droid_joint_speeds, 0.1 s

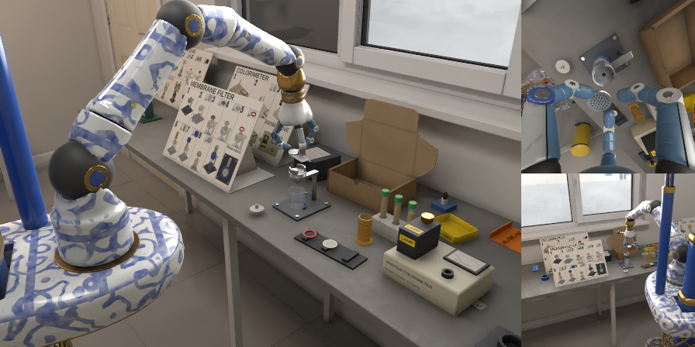R joints -27 42 -5 76 3 55 65, 603 231 192, 13 3 -99, 72 -69 7, 36, tips 0 -30 133, 19 11 132, -21 14 133. Torso joints 535. Base. Camera 96 -842 689, 31 85 -43, 93 -36 -3

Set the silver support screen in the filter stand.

[0.01, 0.13, 0.03, -0.06, 0.02, -0.10, -0.03, 0.78, 0.000, 0.000, 0.000, 0.000, 0.000, 0.000, 0.000, 0.000, 0.000, -0.001, 0.000, 0.000, 0.00]
